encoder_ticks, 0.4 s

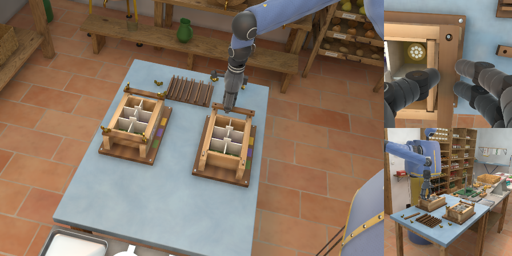R joints 108 58 -120 114 -73 3 -140, 661 -399 110, -2 0 -100, 25 -97 0, 17, tips 0 -21 176, 15 18 178, -15 18 178. Torso joints 775. Base. Camera 413 602 1108, 24 -62 -75, -89 -45 9
3273,2705,678,3346,1216,2078,453,17,0,-21,176,15,18,178,-15,18,178,775,0,0,2048

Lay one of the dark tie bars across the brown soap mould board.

3265,2704,677,3343,1222,2072,452,2,0,-10,172,15,9,175,-15,10,176,775,0,0,2048
